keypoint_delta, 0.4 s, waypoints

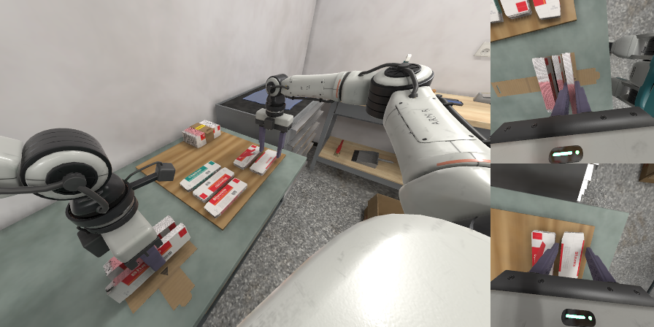R 105 401 563, 0 100 0, 83 0 -56, 68. L -189 370 135, 0 100 0, 78 0 -63, 14. Base. Camera 1315, 0 64 77, 100 0 0

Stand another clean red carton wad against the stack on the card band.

R500519500500500501500500501 L495538503497501503504501497 B500500500
